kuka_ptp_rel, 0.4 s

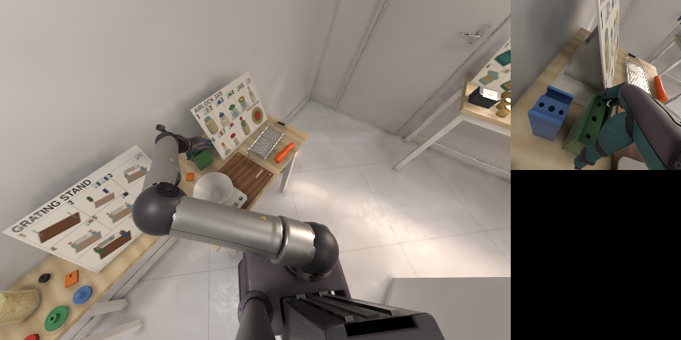R joints -75 68 -54 71 14 48 94, 567 372 113, 16 14 -98, 67 -75 0, 96, tips 15 -12 123, 21 106 124, 4 106 125, -13 107 122, -28 104 102. Torso joints 696. Base. Camera 11 150 777, 53 -6 -84, -10 -99 0

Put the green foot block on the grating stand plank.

PTP_REL {A1 0.11, A2 0.38, A3 0.15, A4 -0.13, A5 0.07, A6 -0.22, A7 0.18}
